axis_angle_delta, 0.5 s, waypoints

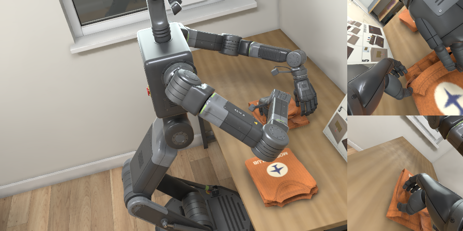R 358 1 54, 0 15 -99, 0 99 15, 44, tips 16 17 125, 21 76 125, 4 77 126, -12 77 122, -28 78 109. L 514 -4 55, 0 15 -99, 1 99 15, 44, tips 15 -17 124, 21 -76 125, 4 -76 125, -13 -77 122, -28 -79 110. Base. Camera -77 -1348 1174, 3 81 -59, 97 -17 -19

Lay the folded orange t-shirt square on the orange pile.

right position: 0.2 0.3 0.9; rotation: -1.00 -0.04 -0.01 5.8; gripper: 4.4; thumb: 0.0 0.0 0.0; index: 0.0 0.0 0.0; middle: 0.0 0.0 0.0; little: 0.0 0.0 0.0
left position: -0.4 0.6 0.9; rotation: -1.00 0.01 0.05 6.3; thumb: 0.0 0.0 0.0; index: 0.0 0.0 0.0; middle: 0.0 0.0 0.0; ring: 0.0 0.0 0.0; little: 0.0 0.1 0.0
base: 0.0 0.0 0.0
